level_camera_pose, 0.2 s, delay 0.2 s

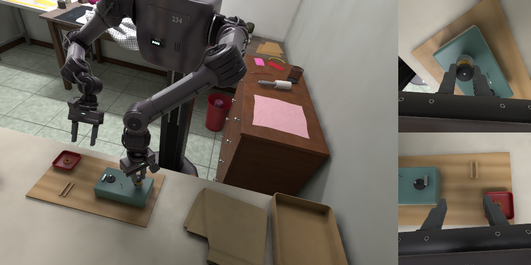R -330 672 609, -6 84 -53, -99 0 12, 60. L -106 722 501, 0 100 0, -75 0 -67, 25. Camera 840, 11 67 73, 99 -17 0
R418668402494584447401500512060 L474680375500600500425500433025

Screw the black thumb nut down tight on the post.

L474680375500600500435500424040
